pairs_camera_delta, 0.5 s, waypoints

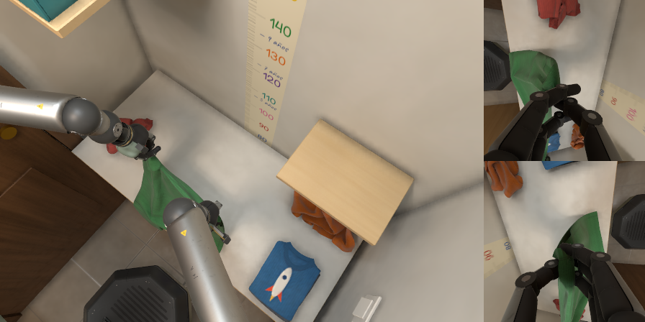R -89 166 928, 13 16 98, -60 80 -5, 0, tips 0 -5 143, 23 2 143, 0 12 149, -23 0 144. L -275 -41 926, 16 15 98, 61 -79 3, 0, tips 0 -9 140, 23 14 139, 0 -19 152, -23 13 139. Base. Camera 1176, 1 -35 -94

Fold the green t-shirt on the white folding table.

R: position x=-17 y=+19 z=-53 rotation rx=-2.5 ry=-1.4 rz=+0.4 thumb thumb_x=+0 thumb_y=+9 thumb_z=-4 index index_x=+0 index_y=+0 index_z=+0 middle middle_x=+0 middle_y=-14 middle_z=-5 ring ring_x=+0 ring_y=+0 ring_z=+1 | L: position x=-26 y=+27 z=-62 rotation rx=-2.9 ry=-2.1 rz=+0.8 thumb thumb_x=+0 thumb_y=-15 thumb_z=-13 index index_x=+0 index_y=+0 index_z=+0 middle middle_x=+0 middle_y=+36 middle_z=-16 ring ring_x=+0 ring_y=-1 ring_z=+0 | base forward=+0 left=+0 turn_left=+0.0
